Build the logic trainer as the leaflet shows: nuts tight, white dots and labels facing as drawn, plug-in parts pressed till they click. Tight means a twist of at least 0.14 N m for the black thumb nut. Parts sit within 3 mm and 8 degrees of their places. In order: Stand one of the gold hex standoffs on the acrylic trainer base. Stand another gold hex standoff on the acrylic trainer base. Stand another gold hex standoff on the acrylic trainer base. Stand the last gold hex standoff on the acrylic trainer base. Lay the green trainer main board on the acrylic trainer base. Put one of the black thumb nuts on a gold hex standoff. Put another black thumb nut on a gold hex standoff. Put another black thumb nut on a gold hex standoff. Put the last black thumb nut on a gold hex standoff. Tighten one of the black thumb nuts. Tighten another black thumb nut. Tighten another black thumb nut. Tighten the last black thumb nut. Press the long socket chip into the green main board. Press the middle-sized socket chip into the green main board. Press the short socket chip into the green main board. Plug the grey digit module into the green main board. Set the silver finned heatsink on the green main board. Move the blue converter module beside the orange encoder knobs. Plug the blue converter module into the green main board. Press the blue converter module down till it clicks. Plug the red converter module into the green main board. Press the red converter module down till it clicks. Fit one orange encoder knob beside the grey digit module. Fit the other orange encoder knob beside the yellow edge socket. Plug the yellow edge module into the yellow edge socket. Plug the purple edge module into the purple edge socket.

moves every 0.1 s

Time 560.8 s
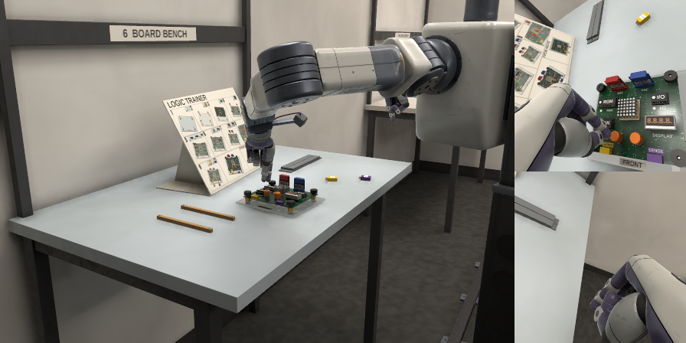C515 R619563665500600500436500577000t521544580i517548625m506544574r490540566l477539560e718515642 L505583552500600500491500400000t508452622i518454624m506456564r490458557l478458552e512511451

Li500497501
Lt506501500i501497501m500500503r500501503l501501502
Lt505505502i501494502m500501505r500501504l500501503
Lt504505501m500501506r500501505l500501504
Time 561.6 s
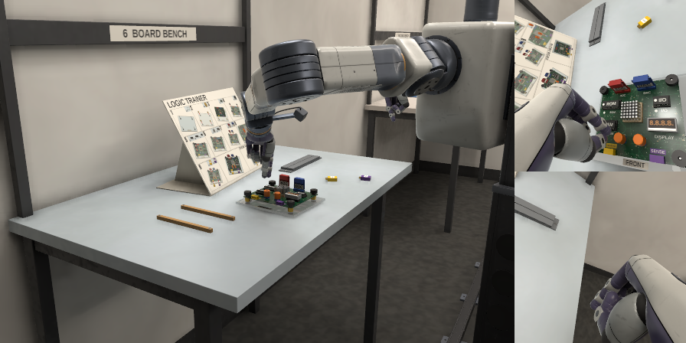C515 R619563665500600500436500577000t521544580i517548625m506544574r490540566l477539560e718515642 L505581553500600500491500400000t510456623i520449626m506457573r490460565l478461558e512510451

Lt501505502i500494502m500500505
Lt501524504i500473504m499497523
Lt501537503i504459502m498475544r500500501
Lt503543499i506453496m500449545l501500501
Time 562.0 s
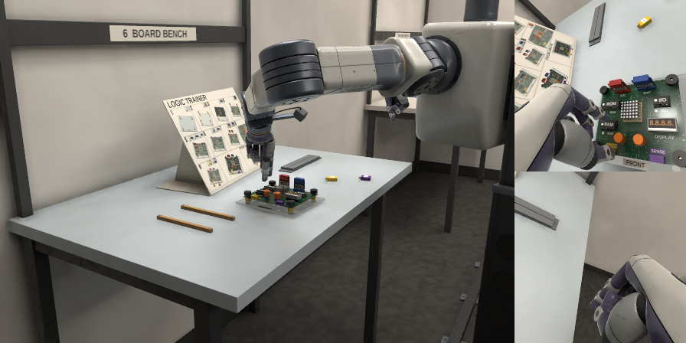C515 R619563665500600500436500577000t521544580i517548625m506544574r490540566l477539560e718515642 L505581553500600500491500400037t511483627i522418629m504444609r490460565l478461558e512510451

Lt502536496i504468495m501442527r501500502
Lt502522496l500500501
Lt501510498m501483499
hold
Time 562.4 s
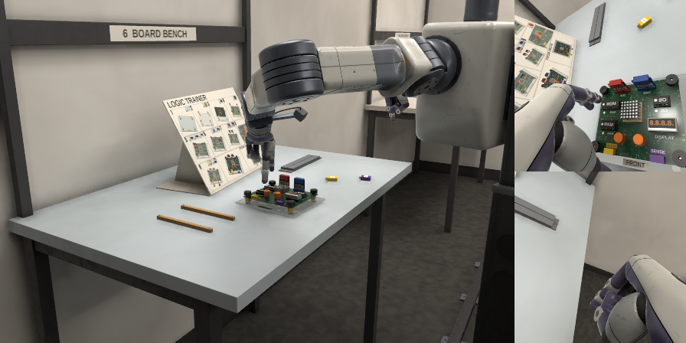C515 R619563665500600500436500577000t521544580i517548625m506544574r490540566l477539560e718515642 L505581553500600500491500400096t514512623i525394624m506394625r490460566l478461559e512510451

hold
Li499500500
Lt501500500
hold
Lt501494501i499505501m500505500
L506497504500501500500t500483501i500515501m500513500
L515494510t500483501i500515501m500513500
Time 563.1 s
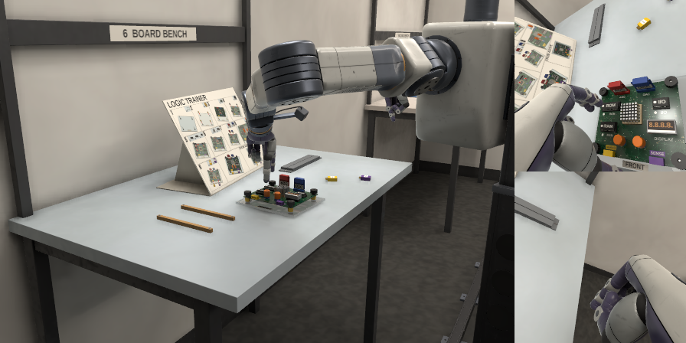C515 R619563665500600500436500577000t521544580i517548625m506544574r490540566l477539560e718515642 L506580553500600500490500400082t515501624i524405626m506403625r490460566l478461559e512510451

L528494520500502501500t500486500i500512500m500513500
L539496527501502502500t500486500i500512500m500513500
L546498532501503502500t500485500i500512500m500512500
L548499533501504502500t500487500i500511500m500512500
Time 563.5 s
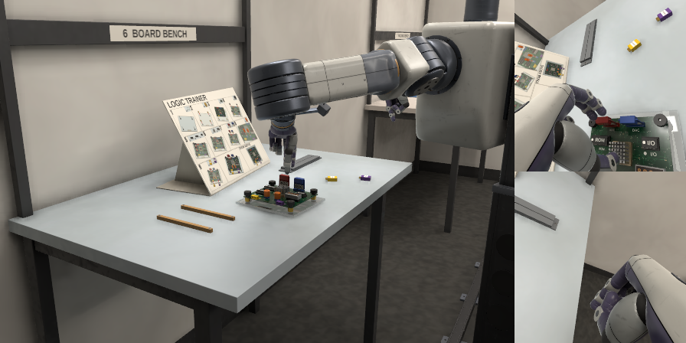C515 R619563665500600500436500577000t521544580i517548625m506544574r490540566l477539560e718515642 L522579565498600500487500401049t515483624i524420626m506418625r490460566l478461559e508518458

L548500533501505503500t500496500i500510500m500512500
L549500534501505503500t500498500i500505500m500505500e485536548
L549500533501504503500t500498500i500504500m500504500e488535554
L549500533502504502500m500502500
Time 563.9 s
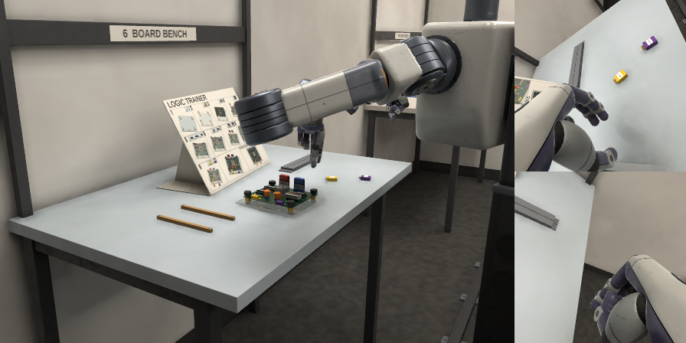C515 R619563665500600500436500577000t521544580i517548625m506544574r490540566l477539560e718515642 L542579579494600502481501402037t515479624i524428626m506427625r490460566l478461560e501532478

L549500533502505502500t500496499i500504499m500503499r500500499
L549500533502505503500t500499500i500501500m500501500r499500500
L548500533501505503500t500496500i500503500m500502500r500500499
L548500533501505503500t500501501i500499501m500500501r500500501
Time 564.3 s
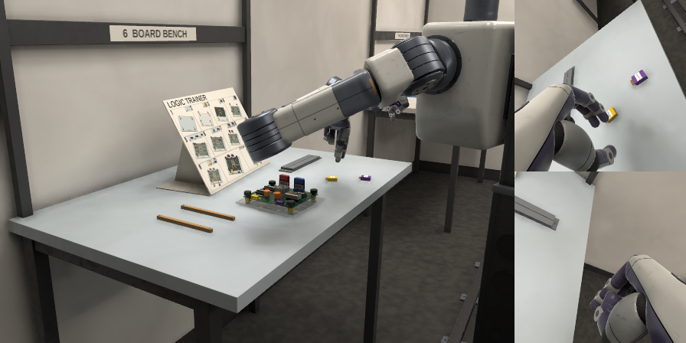C515 R619564665500600500436500577000t521544580i517548625m506544574r490540566l477539560e718515642 L561579593491599505474502404031t515476624i524431625m506429625r490460566l478461559e502546504

L548503533501505502500i500499500r500500501
L549505533502504502500i500498500r500500501e524518562
L545513530502504502500
L539522526502504502500r500500499
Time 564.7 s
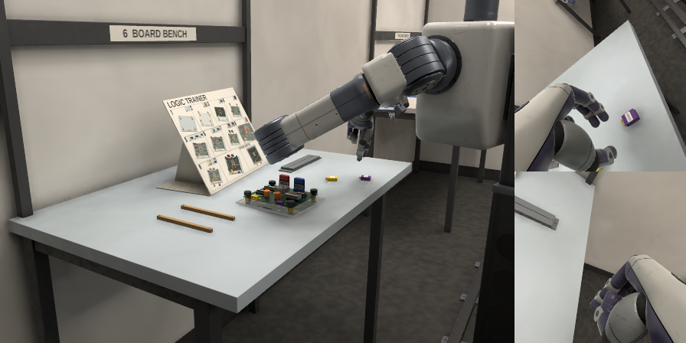C515 R619564666500600500436500577000t521544580i517548625m506544574r490540566l477539560e718515642 L580583606488599507468503405034t515477625i524429626m506429625r490460567l478461560e511554529

L525528516
L511528507501502501500
L502520501
hold
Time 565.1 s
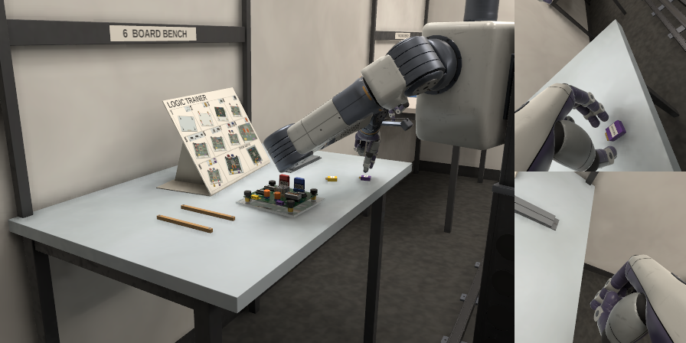C515 R619563665500600500436500577000t521544580i517548625m506544574r490540566l477539560e718515642 L584592609486599508466503406034t515478625i524429626m506429625r490460566l478461560e517560533

hold
hold
L501504505500499500500
L502509509
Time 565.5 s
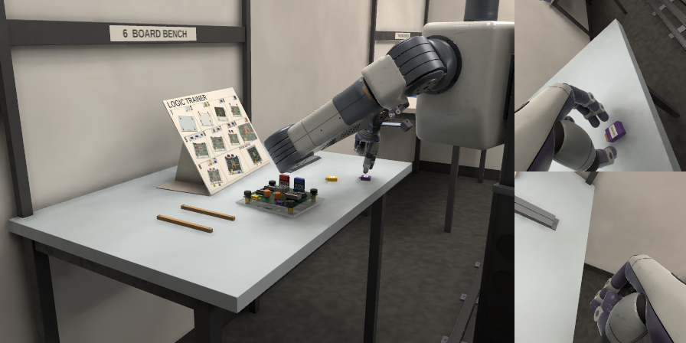C515 R619563665500600500436500577000t521544580i517548625m506544574r490540566l477539560e718515642 L585593610486599508466503406034t515478625i524429626m506429625r490460566l478461560e517561533

L503513509501499500500
L502515507501499500500
L501516504
L500515501
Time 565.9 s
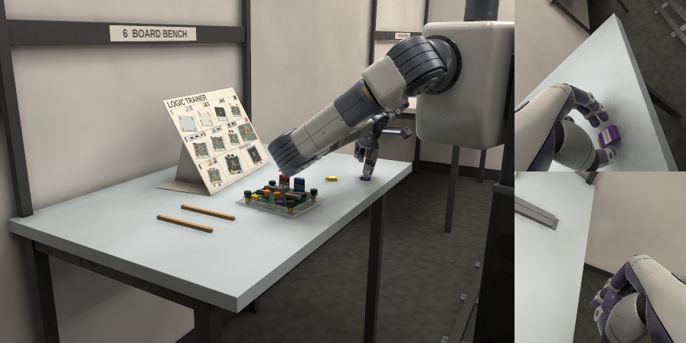C515 R619564666500600500436500577000t521544580i517548625m506544574r490540566l477539560e718515642 L585599613486599509467504406034t515478625i524429626m506429625r490460566l478461560e520563533

L500509500
L500503500
hold
hold
L499496500
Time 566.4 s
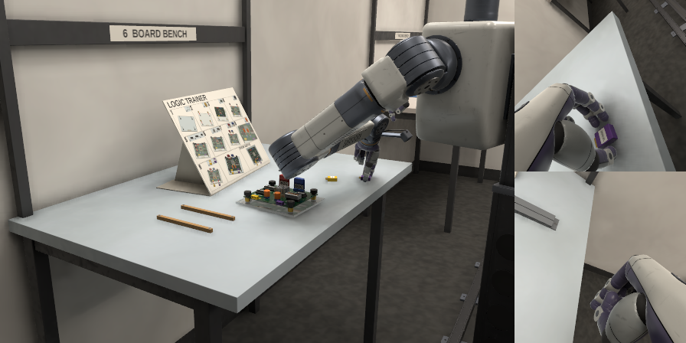C515 R619563665500600500436500577000t521544580i517548625m506544574r490540566l477539560e718515642 L585600613486599509467504406034t514478625i524429626m506429625r490460566l478461560e520564532

L499489499e496493504
L499484498
L498484496
L498486493
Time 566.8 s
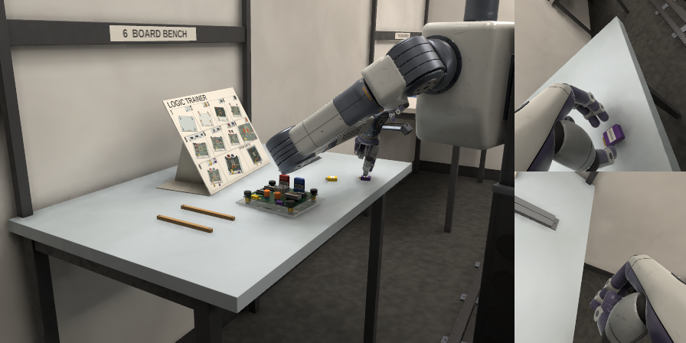C515 R619564665500600500436500577000t521544580i517548625m506544574r490540566l477539560e718515642 L585594611486599509467504406034t515478625i524429626m506429625r490460566l478461560e519562534

L497488492
L498494494
hold
L500500500
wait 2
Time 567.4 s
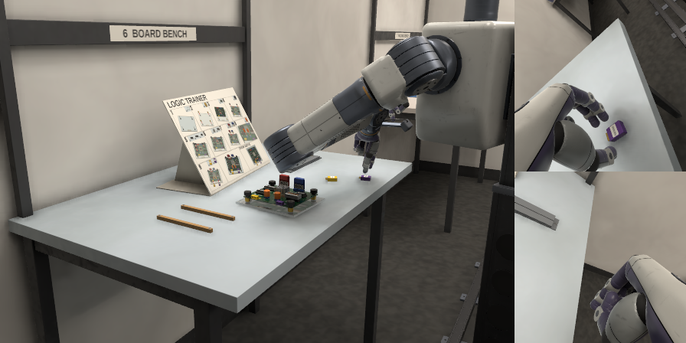C515 R619564666500600500436500577000t521544580i517548625m506544574r490540566l477539560e718515642 L584592610486599509467504406034t515478625i524429626m506429625r490460566l478461560e517560533

L492499499
L482498499500498500500
L469498499500494500500
L461499498499490500500
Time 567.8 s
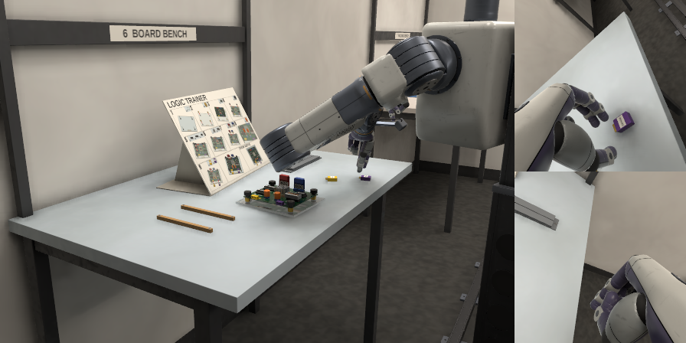C515 R619564666500600500436500577000t521544580i517548625m506544574r490540566l477539560e718515642 L578591609486599508470504405034t515478625i524429626m506429625r490460566l478461560e514559529

L458500498499488500500
L460501498500488500500
L467501498500491500500
L475502498500494500500
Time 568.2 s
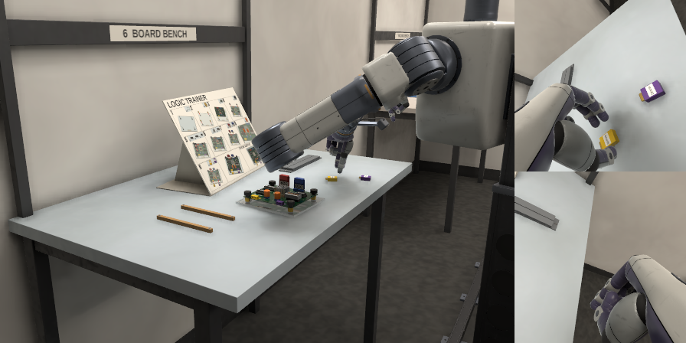C515 R619564665500600500436500577000t521544580i517548625m506544574r490540566l477539560e718515642 L562592608485599506485503401034t515478625i524429626m506429625r490460566l478461560e510556520

L486501499
hold
hold
L500500501
hold
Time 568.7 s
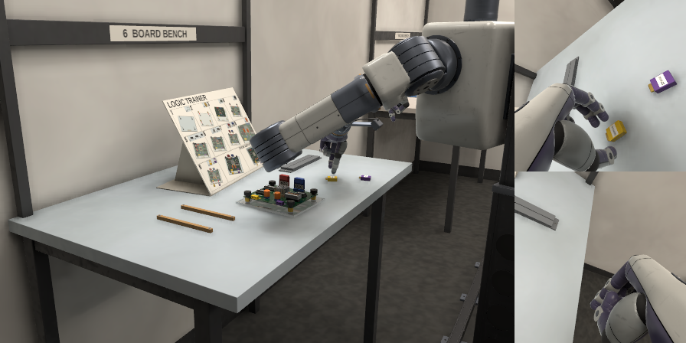C515 R619564666500600500436500577000t521544580i517548625m506544574r490540566l477539560e718515642 L558592608485599505488504401034t515478625i524429626m506429625r490460566l478461560e509556518

L500503503
L501507506
L501512508500499500500e503502507
L501514508e504503505
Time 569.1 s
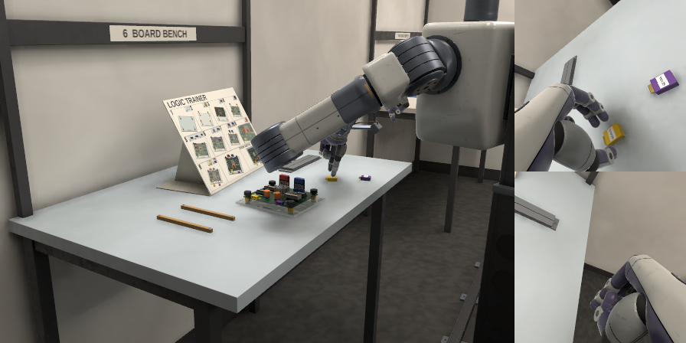C515 R619564665500600500436500577000t521544580i517548625m506544574r490540566l477539560e718515642 L558595610485599505489503401034t515478625i524429626m506429625r490460566l478461560e510556519

L501515505
L501515502
L500512500
L500506500
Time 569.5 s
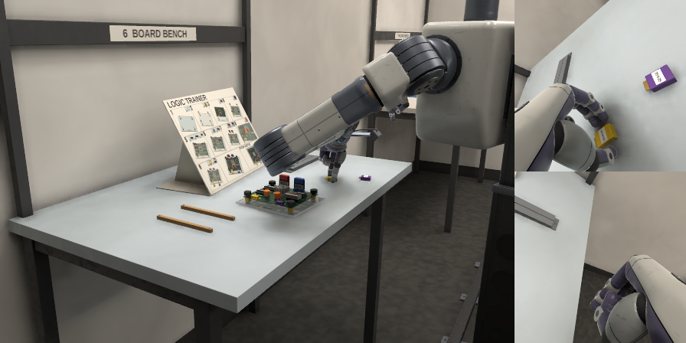C515 R619563665500600500436500577000t521544580i517548625m506544574r490540566l477539560e718515642 L559600611485599505489504401034t515478625i524429626m506429625r490460566l478461560e511558519

hold
hold
L499496500
L499489499
L499484498
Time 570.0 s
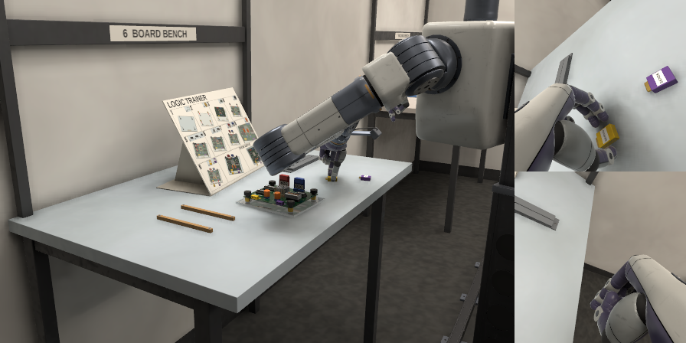C515 R619564666500600500436500577000t521544580i517548625m506544574r490540566l477539560e718515642 L558598611485599505489503401034t515478625i524429626m506429625r490460566l478461560e511558519

L500484495
L499487493
L499489492
L499493494
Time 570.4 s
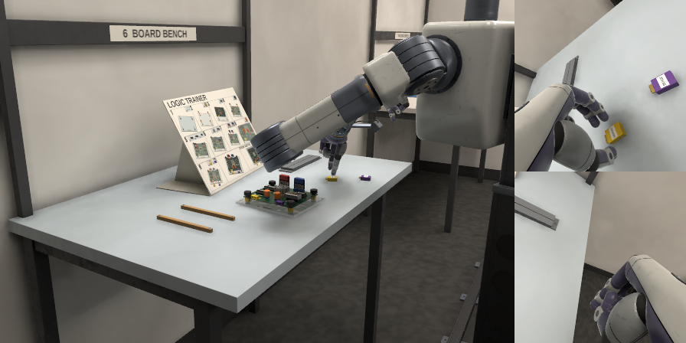C515 R619563665500600500436500577000t521544580i517548625m506544574r490540566l477539560e718515642 L558593609485599505489504401034t515478625i524429626m506429625r490460566l478461560e509556518

hold
hold
hold
L509500501
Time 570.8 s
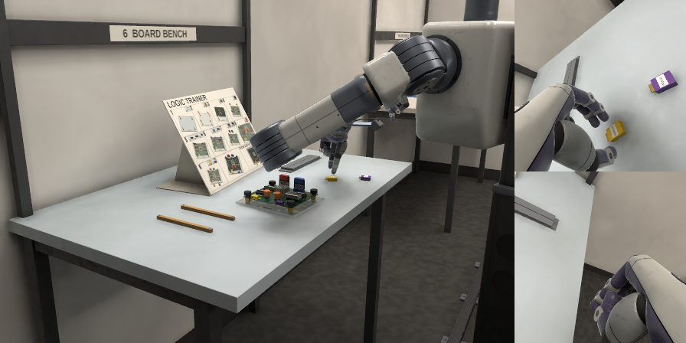C515 R619564666500600500436500577000t521544580i517548625m506544574r490540566l477539560e718515642 L558592608485599505489504401034t515478625i524429626m506429625r490460566l478461560e509556518

L518500501499501498500
L524500501499505494500
L526499502498508490500
L526499502497510488500
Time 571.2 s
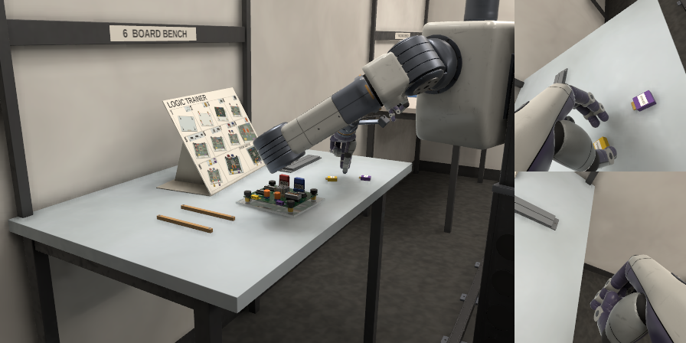C515 R619563666500600500436500577000t521544580i517548625m506544574r490540566l477539560e718515642 L569592609495600504481503402034t515478625i524429626m506429625r490460566l478461560e511557521

L526500502497510487500
L525500502497510487500e501499506
L525500503497509488500
L522500503497507491500
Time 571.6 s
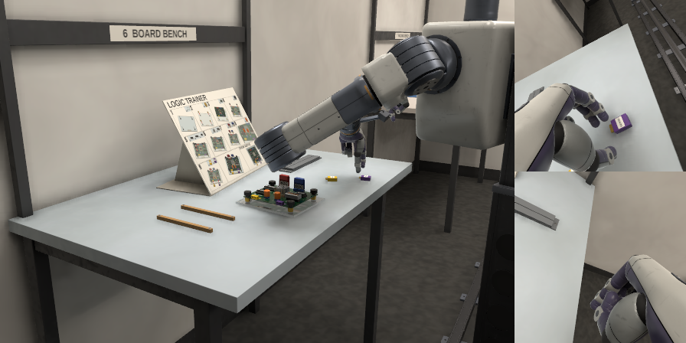C515 R619564665500600500436500577000t521544580i517548625m506544574r490540566l477539560e718515642 L580592610512599499469503405034t515478625i524429626m506429625r490460566l478461560e512557524

L519501501498504494500
L512501500
hold
hold
